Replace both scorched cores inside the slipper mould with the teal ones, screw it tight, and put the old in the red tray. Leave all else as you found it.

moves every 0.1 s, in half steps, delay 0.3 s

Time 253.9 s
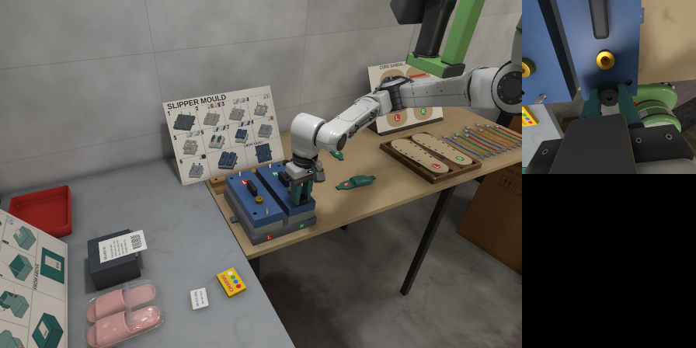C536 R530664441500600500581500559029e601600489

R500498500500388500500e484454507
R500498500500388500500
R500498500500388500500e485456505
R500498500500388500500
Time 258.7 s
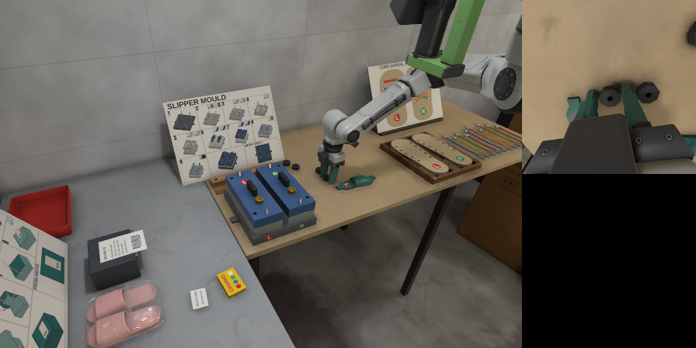C536 R564688500500600500451500587040e637584502

R500474500502504501500
R498444499502514501500e509462508
R488412493500532500500e508448510
R473394482498548499492e498450508
R451394464498558499500e474458505
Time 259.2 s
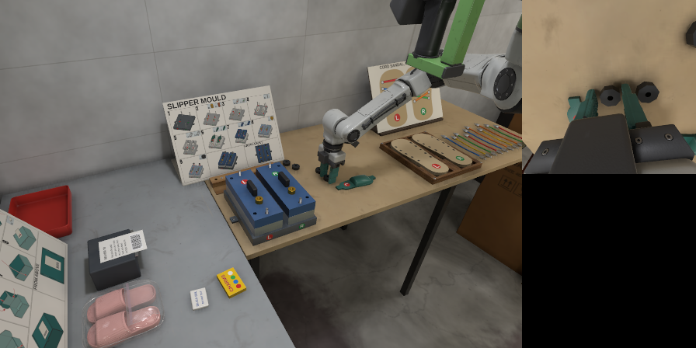C536 R563686500500600500452500588040e637583503

R430408449500562500500e448466502
R410430435500562500500e421486495
R398450428498562499500e405500488
R392472424498562499500e388510478
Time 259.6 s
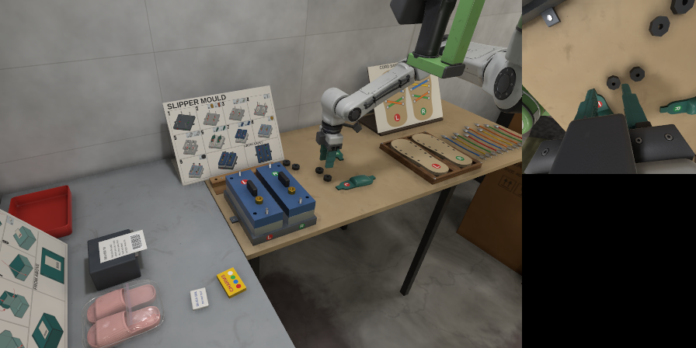C536 R558666496500600500482500598040e636573504

R391484421500564500500e384516468
R392494420500564500500e389524460
R391500421500562500500e388524450
R390502423500562500500e389520441
